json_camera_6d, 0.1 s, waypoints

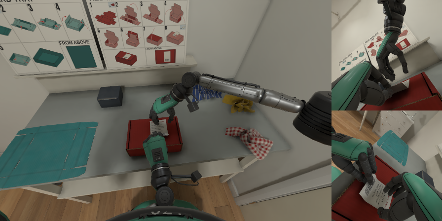R -10 47 551, 2 66 75, -99 10 -6, 36, tips 15 21 124, 21 72 125, 4 72 126, -12 73 122, -27 75 109. L -28 103 521, -10 -19 98, 22 95 21, 0, tips 15 -40 124, 17 -51 125, 6 -45 63, -10 -43 56, -22 -42 51. Base. Head 0 45. Camera 1364, 0 -66 -75
{"right": {"position": [-0.010, 0.047, 0.551], "rotation": [0.117, 0.742, -0.661, -0.993, 0.103, -0.060], "gripper": 0.036, "thumb": [0.015, 0.021, 0.124], "index": [0.021, 0.072, 0.125], "middle": [0.004, 0.072, 0.126], "ring": [-0.012, 0.073, 0.122], "little": [-0.027, 0.075, 0.109]}, "left": {"position": [-0.028, 0.103, 0.521], "rotation": [0.971, -0.234, 0.052, 0.219, 0.954, 0.206], "gripper": 0.000, "thumb": [0.015, -0.040, 0.124], "index": [0.017, -0.051, 0.125], "middle": [0.006, -0.045, 0.063], "ring": [-0.010, -0.043, 0.056], "little": [-0.022, -0.042, 0.051]}, "base": [0.000, 0.000, 0.000], "head": [0.001, 0.787]}

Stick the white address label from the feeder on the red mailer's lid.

{"right": {"position": [-0.030, 0.063, 0.562], "rotation": [0.116, 0.744, -0.658, -0.993, 0.100, -0.062], "gripper": 0.036, "thumb": [0.015, 0.021, 0.124], "index": [0.021, 0.072, 0.125], "middle": [0.004, 0.073, 0.125], "ring": [-0.012, 0.073, 0.122], "little": [-0.027, 0.075, 0.109]}, "left": {"position": [-0.028, 0.107, 0.525], "rotation": [0.969, -0.237, 0.067, 0.230, 0.968, 0.102], "gripper": 0.000, "thumb": [0.016, -0.048, 0.121], "index": [0.018, -0.043, 0.123], "middle": [0.006, -0.045, 0.062], "ring": [-0.010, -0.043, 0.056], "little": [-0.021, -0.041, 0.053]}, "base": [0.000, -0.001, 0.001], "head": [0.001, 0.787]}
